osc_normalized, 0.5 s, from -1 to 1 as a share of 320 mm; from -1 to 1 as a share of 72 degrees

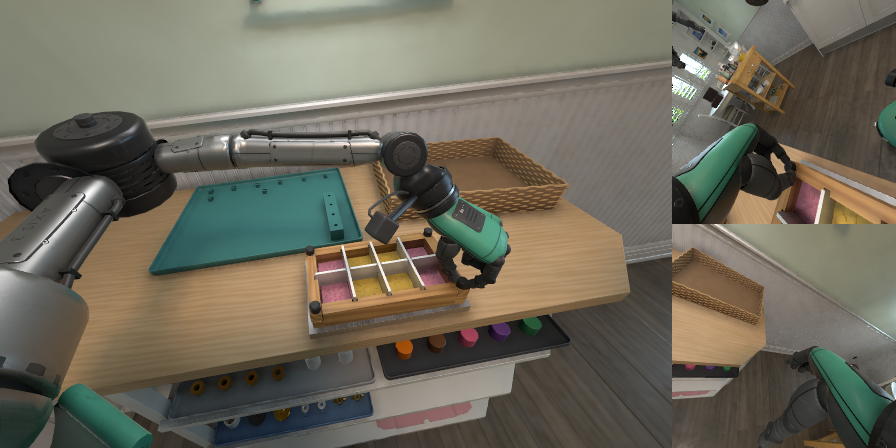R 443 -358 293, 0 0 -100, 100 0 0, 96, tips 15 -12 123, 21 106 124, 4 106 125, -13 107 122, -28 104 102. L 459 -27 70, 15 -7 -99, 16 99 -5, 3, tips 16 -34 124, 16 -59 125, 7 -45 63, -11 -43 55, -22 -42 51. Base. Head 23 29. Camera 168 36 388, 70 35 -63, 39 -92 -8

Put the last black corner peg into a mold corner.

[0.000, 0.000, 0.000, 0.000, 0.000, 0.000, -1.00, 0.000, 0.000, 0.000, 0.000, 0.000, 0.000, 0.000, 0.000, 0.000, 0.000, 0.000, 0.000, 0.000, 0.000, 0.000, 0.000, 0.000, 0.000, 0.000, 0.000, 0.000, 0.80, -0.012, 0.068, 0.020, -0.008, -0.066, 0.020, 0.000, 0.000, 0.000, 0.000, 0.000, 0.000, 0.000, 0.000, 0.000, 0.000, 0.000, 0.000, 0.000, 0.000]
